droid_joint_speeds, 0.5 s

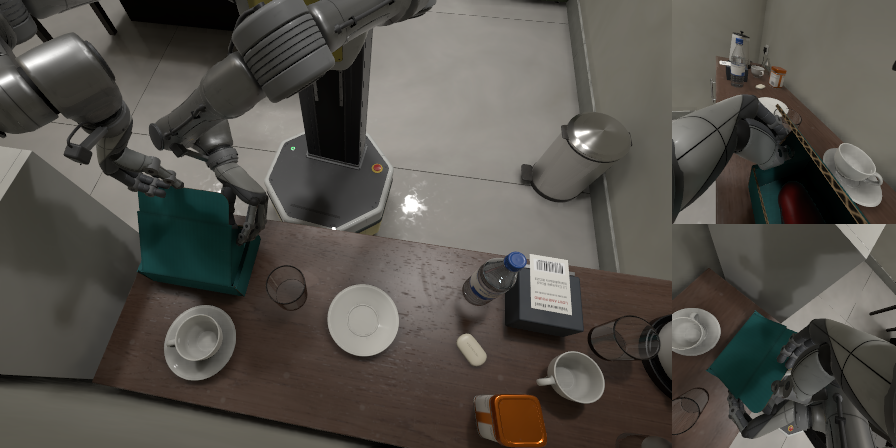R joints 93 49 -67 88 -82 103 -39, 583 -79 255, -8 53 -85, 12 -84 -53, 30, tips 15 28 134, 24 74 135, 6 73 135, -12 74 131. L joints 113 12 -114 96 -107 99 30, 594 23 117, 78 3 -63, -2 -100 -8, 0, tips 17 -43 134, 25 -58 135, 7 -57 135, -11 -55 131. Torso joints 643. Base. Camera 808 317 801, -39 -15 -91, -29 96 -3

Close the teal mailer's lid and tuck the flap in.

[-0.06, 0.01, -0.02, 0.07, -0.05, -0.07, 0.06, 0.71, 0.000, 0.000, 0.000, 0.000, 0.000, 0.000, 0.000, 0.000, 0.000, 0.000, 0.000, 0.000, 0.00, 0.00, 0.00, 0.00, 0.00, 0.00, 0.00, 1.00, -0.002, 0.000, 0.000, 0.000, 0.000, 0.000, 0.000, 0.000, 0.000, 0.000, 0.000, 0.000, 0.000, 0.000, 0.000, 0.000]
